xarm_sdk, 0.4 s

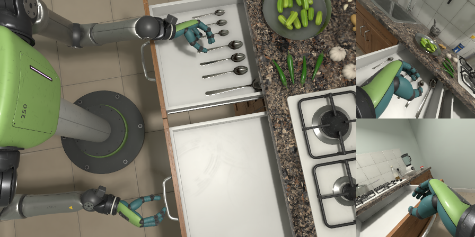R 437 -305 175, 87 35 -35, 46 -82 34, 29, tips 15 23 125, 21 67 126, 4 67 126, -12 67 122, -28 71 109. L 579 249 193, 73 -51 -46, -47 -86 20, 29, tips 15 -24 124, 24 -68 126, 7 -67 126, -10 -40 66, -21 -39 60. Camera 492 -144 1196, -1 13 -99, 100 4 0
right.set_servo_cartesian([436.7, -305.4, 174.6, 135.6, -61.1, 69.9])
right.set_gripper_position(259)
right.move_thumb(15.0, 22.9, 124.5)
right.move_index(21.0, 66.9, 125.8)
right.move_middle(4.0, 67.5, 125.5)
right.move_ring(-12.5, 67.4, 121.8)
right.move_little(-27.7, 71.5, 109.5)
left.set_servo_cartesian([579.1, 249.0, 192.6, 156.5, -60.0, -8.2])
left.set_gripper_position(253)
left.move_thumb(15.0, -24.0, 124.5)
left.move_index(23.8, -67.7, 125.7)
left.move_middle(6.7, -67.3, 125.5)
left.move_ring(-9.8, -40.5, 66.1)
left.move_little(-21.5, -38.5, 59.9)

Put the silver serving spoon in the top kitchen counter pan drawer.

right.set_servo_cartesian([417.5, -309.2, 155.4, 130.6, -45.2, 77.3])
right.set_gripper_position(171)
right.move_thumb(15.5, 30.5, 123.5)
right.move_index(21.0, 62.8, 125.0)
right.move_middle(4.1, 63.5, 125.0)
right.move_ring(-12.5, 65.1, 121.8)
right.move_little(-27.7, 66.8, 109.5)
left.set_servo_cartesian([616.8, 219.4, 171.3, 154.8, -48.6, -1.2])
left.set_gripper_position(138)
left.move_thumb(15.5, -33.8, 122.5)
left.move_index(23.3, -60.5, 124.3)
left.move_middle(6.5, -61.2, 124.0)
left.move_ring(-9.8, -40.4, 64.6)
left.move_little(-20.9, -39.1, 58.9)
